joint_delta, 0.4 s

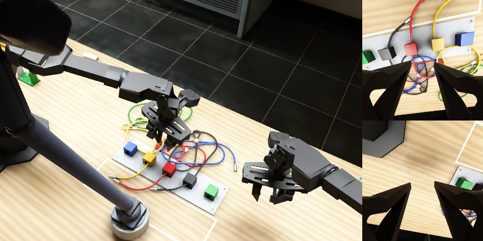R joints 57 -26 135 0 70 39, 172 -297 121, 0 1 -100, -30 95 1, 39. L joints 73 26 75 -1 79 56, 203 10 108, 1 0 -100, 29 96 1, 38. Camera -313 -285 893, 59 28 -75, 47 -88 3

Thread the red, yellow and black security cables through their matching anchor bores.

R500493482499526500518 L430326710507463426518
